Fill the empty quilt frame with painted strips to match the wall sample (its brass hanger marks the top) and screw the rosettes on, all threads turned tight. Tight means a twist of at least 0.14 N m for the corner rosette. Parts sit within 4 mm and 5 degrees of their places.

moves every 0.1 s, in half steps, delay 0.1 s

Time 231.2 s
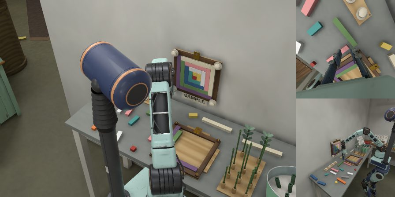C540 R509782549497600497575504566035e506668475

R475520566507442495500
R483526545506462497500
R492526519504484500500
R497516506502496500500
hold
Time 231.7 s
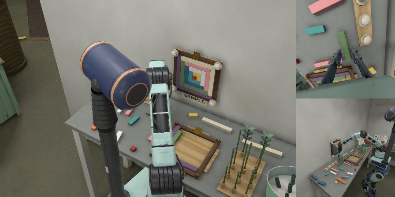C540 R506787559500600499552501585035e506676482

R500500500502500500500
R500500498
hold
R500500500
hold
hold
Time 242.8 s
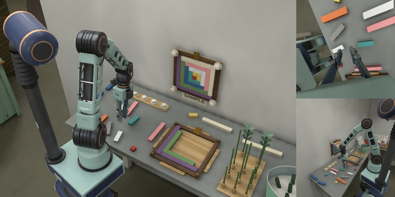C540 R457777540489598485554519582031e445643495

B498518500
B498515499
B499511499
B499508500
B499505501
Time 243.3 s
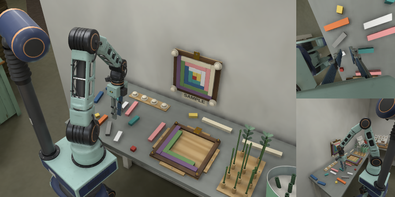C540 R452777544489598485554519582031e439643499

hold
hold
hold
hold
R500500504500502500504
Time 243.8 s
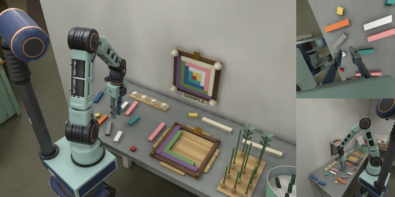C540 R451777545489598485554519582031e438643499

R496500520500506500500
R492502541502514498500
R486504575502528496500
R484504599504540496500
R481506611504548496500
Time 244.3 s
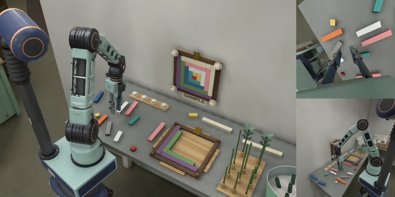C540 R448778560489599488570516570035e438647508

R481506613507556495500
R480504617507562493500
R480504617507564493500
R480504617505566492500
R481504615503566492500e458550560
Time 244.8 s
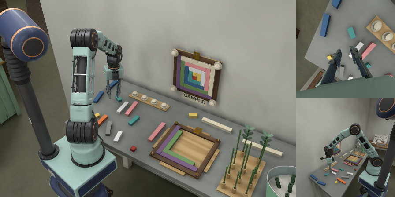C540 R443779591491600497597509521035e432657524

R480504617503566492500
R480506617503564490500
R482506615503558492500
R481508615501554494500
R483518607501548494500
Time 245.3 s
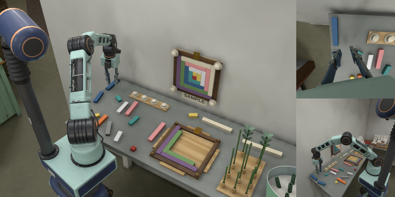C540 R438780623498600500594502465035e424678542

R487528591501538494500
R492530556502522496500
R500528524502510498500
R501514508
R502506502
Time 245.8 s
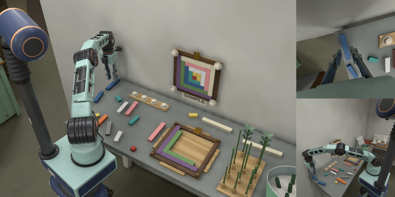C540 R436787636501600499585498447035e424698551

hold
R500500500
hold
hold
hold
R500514498502500502500
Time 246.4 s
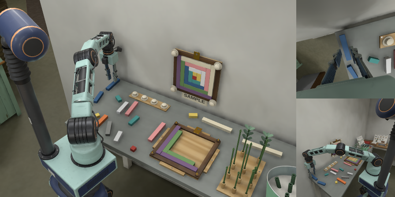C540 R436787636501600500585499447035e424697551

R498528498
R498532498
R498530500500500502500
R500522500
R502514500500500500479
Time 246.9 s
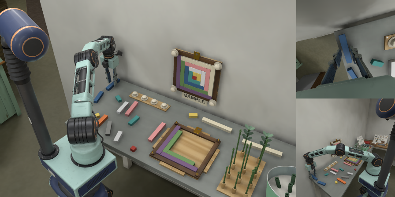C540 R436795635499600500585501447035e424699552

R500506500
hold
hold
hold
hold
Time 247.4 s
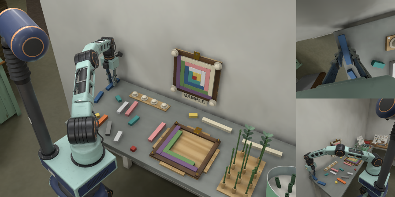C540 R436795635499600500585501447023e424700552

R500496500
R500478500
R505456494
R519432474
R537420451
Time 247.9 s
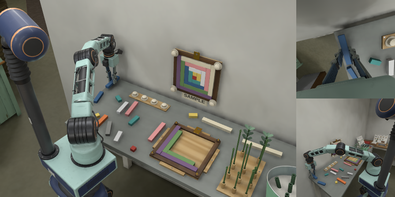C540 R437787633500600501585501447023e424692549

R556442425
R572476405e509410447
R577496397e515424449
R577498397e523436452
R579500395e527444452
